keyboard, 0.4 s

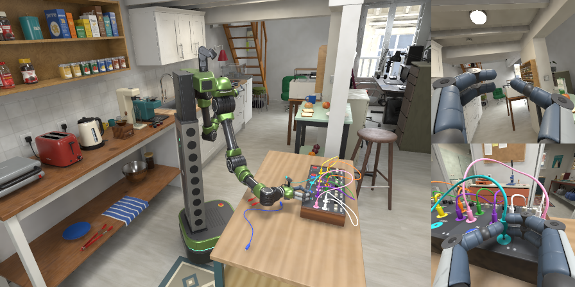R 453 783 1130, 99 3 -16, -15 -9 -98, 2, tips 0 -8 126, 12 11 131, -12 11 131. L 194 427 2355, 48 -51 71, 87 22 -44, 21, tips 0 20 130, 12 -18 131, -12 -18 131. Base. Camera 877, -2 39 92, 100 5 0

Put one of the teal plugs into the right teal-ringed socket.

R> f2 w1 x2 thumb 0 6 -7 index 0 -4 -3 middle 0 -5 -4 L> x1
